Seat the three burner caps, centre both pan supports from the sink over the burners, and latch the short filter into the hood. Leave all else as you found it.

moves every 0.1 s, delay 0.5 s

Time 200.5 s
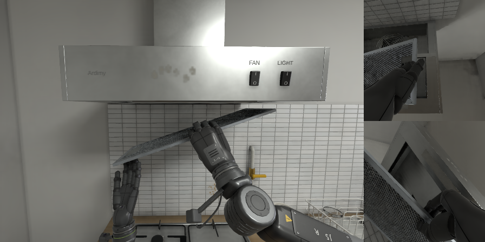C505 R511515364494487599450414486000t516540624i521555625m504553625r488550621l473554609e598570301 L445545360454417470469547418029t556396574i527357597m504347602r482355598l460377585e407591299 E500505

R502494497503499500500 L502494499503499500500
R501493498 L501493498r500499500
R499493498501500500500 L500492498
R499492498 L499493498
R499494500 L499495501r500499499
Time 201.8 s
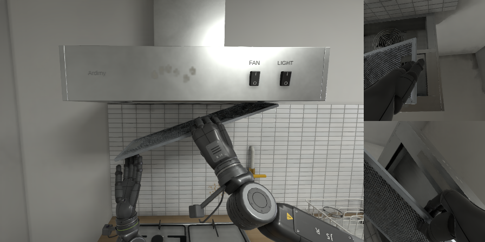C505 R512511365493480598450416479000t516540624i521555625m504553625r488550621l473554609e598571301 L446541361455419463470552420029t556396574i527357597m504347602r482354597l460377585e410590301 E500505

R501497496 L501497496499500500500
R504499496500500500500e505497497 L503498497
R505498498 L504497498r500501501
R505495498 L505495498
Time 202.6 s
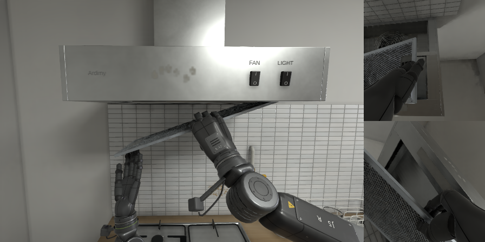C505 R511509365494486599449415485000t516540624i521555625m504553625r488550621l473554609e598565302 L446539360454417470469547418029t556396574i527357597m504347602r482355597l460377585e408589300 E500505

R505496499 L506494498501500501500
R504497499501500501500 L506494498
L505494498500500501500
L505494499r500499500
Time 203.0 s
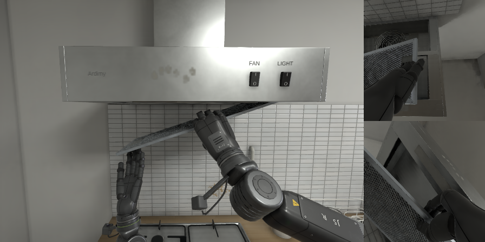C505 R513508365494487599449415486000t517540624i521555625m504553625r488550621l473554609e599565301 L448537360454416470469547418029t556396574i527357597m504347602r483356598l460377585e408589301 E500505

R501499498500501501500 L506495498
L505496498m497499499
Lm496499499r500500499
Lm495499499r500499498
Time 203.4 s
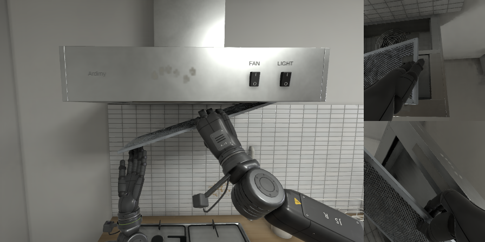C505 R514507365495487599450414486000t517540624i521555625m504553625r488550621l473554609e600565301 L449535360456416470468547418029t556396574i527357597m505347602r483356598l460377585e409588301 E500505

Lm494498498
Lm493498498r500499498
L502498499r500498497
Lm493498497r500498498
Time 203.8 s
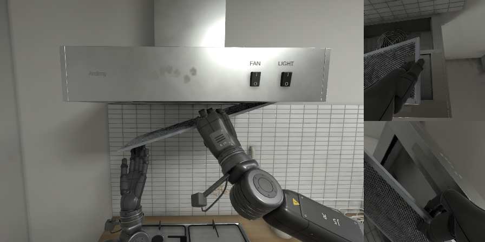C505 R514507365496486599452413486000t517540624i521555625m504553625r488550621l473554609e599565301 L451534360456415470468546417029t556396574i527357597m508348603r483355597l460377585e410587302 E500505

Rt499530485i498476487m501493496r500497498 Lm492498497
Rt499511496i499491497m500497499r500499499 Lr500498497
Rt500499500i500501500m500501500r500501500 Lm492498497r500497495
Ri500501500l500502500 Lr500498497
Rt500498500i500501500m500502500r500502500l500503500 Lm492497496r500499499
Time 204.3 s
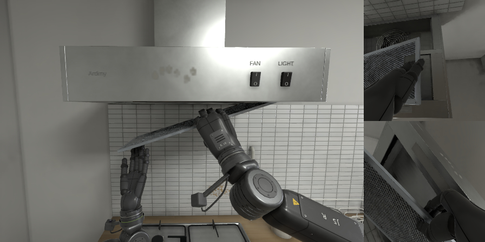C505 R514507365496486599452413486000t517540624i521555625m504553625r488550621l473554609e599565301 L451534360456415470468546417029t556396574i527357597m507348604r482357600l460377585e410587302 E500505

Rt500498500i500501500m500502500r500502500l500504500 Lr500500499
Rt499494500i500505499m500506499r500507500l500507500 Lr501504503
Rt499489500i500511499m500511500r500512500l500508501 Lr501502501
Ri500510499m500510500r500512500l500509501 Lr501500498
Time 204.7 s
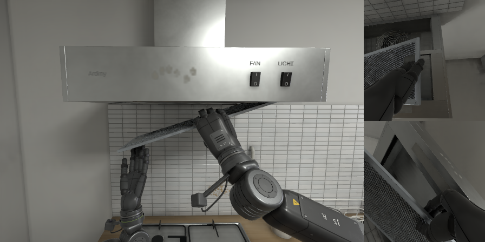C505 R514507365496486599452414486002t517539624i521557626m504555626r488552621l473554609e599565301 L451534360456415470468546417029t556396574i527357597m505347603r482355598l460377585e410587302 E500505

R502499498t499494500i500505500r500509500l499508500
Lr501498498
Lm493497496r500499500
Ri500499500l500501500 Lr500500501
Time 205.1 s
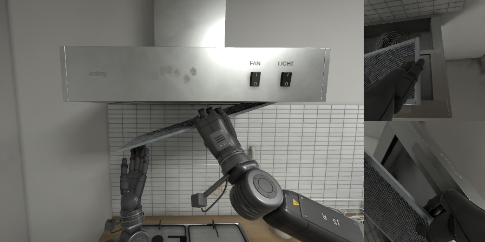C505 R514507365496486599452414486010t516535624i521560625m504558625r488556621l473559609e600565301 L451534360456415470469546417029t556396574i527357597m505347602r482356598l460377585e410587302 E500505

Lr500501502
R502500499 Lr500500501
hold
Lr500501502
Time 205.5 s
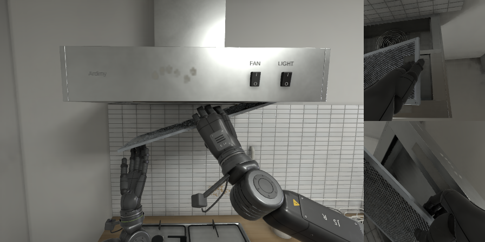C505 R514507365496486599452414486025t515527624i521568625m504567625r488567621l472568609e600565301 L451534360456415469469546417029t556396574i527357597m504347602r483355596l460377585e410587302 E500505

Lr500501501
R502500498 Lr500501500
Lr500501501
R502499497 Lr500501501
R502499491 Lr500500499
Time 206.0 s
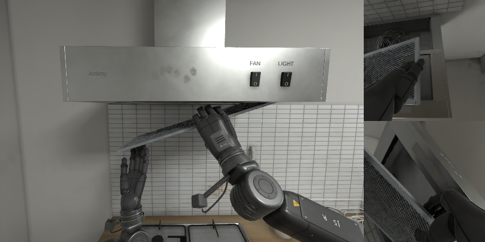C505 R515507365496486599452414486025t515527624i521567625m504567625r488567621l472569609e600565301 L451534360456415469469546417029t556396574i527357597m504347602r482354596l460377585e410587302 E500505

R502499483
R501500474 Lm494496495r501499498
R502501470e508497495 Lm494496494
R506503469e512496492 Lr501499497
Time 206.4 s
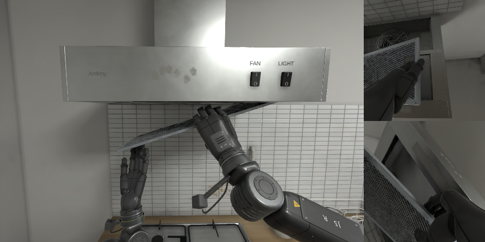C505 R515508365496486599452414486025t515527624i521567625m504567625r488567621l472569609e600565301 L451534360456415469469546417029t556396574i527357597m504347603r482356599l460377585e410587302 E500505

R512506471 L502497498501502501500r500499497
R522512475 L500491497501502503500m493496494r500499497
R530518478 L497484497500501504500m493497495r500498496e489488498
R532519481 L495477496500501506500m493497496r500498495
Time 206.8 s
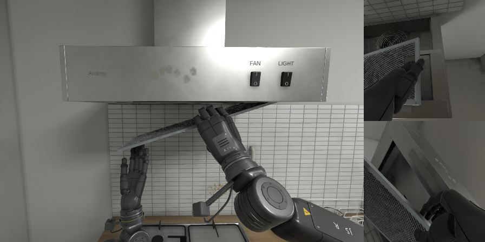C505 R515508357495486599452414486025t515527624i521567625m504567625r488567621l472569609e601565300 L451534360456415469469546417029t556396574i527357597m504347603r482356599l460377585e410587302 E500505

R529517483 L494472496501502507500r500497494
R523514487 L492469497501502507500m493497496r500497494
R516510491 L492468498501502507500r500500499
R509504495 L493469498500501508500m493498497r500502503
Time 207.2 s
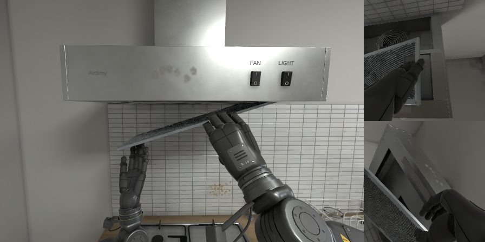C505 R521512347496486599452414486025t515527624i521567625m504567625r488567621l472569609e608566295 L451532360458414470468545417029t556396574i527357597m505347602r482356598l460377585e409587302 E500505

L495470499500501508500m493498498r500504506
R501500499 L496470499500502507500m494498499r500502504
L496471498500502507500m494498498r500503504e489481495
L497474498500502506500r501501502e490482495
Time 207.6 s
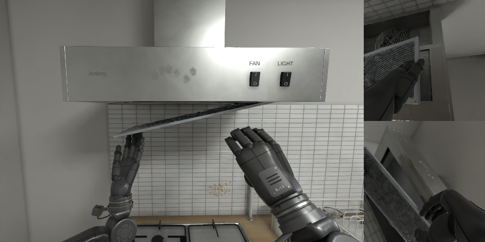C505 R531519341496486599452414486025t515527624i521567625m504567625r488567621l472569609e619571283 L447521360466411470464542417030t556396574i527357597m504345599r482352592l460377585e403581300 E500505

L498477498501501505500m495500500r501502502
L499481498501501504500m496501500r501502503
L498484498500501504500m498501500
L497486498500500503500m499499498
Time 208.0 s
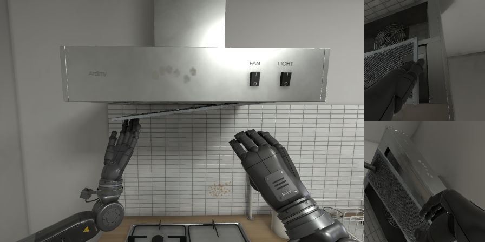C505 R533520340496486599452414486025t515527624i521567625m504567625r488567621l472569609e621572281 L445509360475408470460538417030t556396574i527357597m503345601r482354596l460377585e397574298 E500505

L497487498500500502500r502501502
Lm503499500r502501501
Lm502500501r502500500
L497499499m503501501r501501501
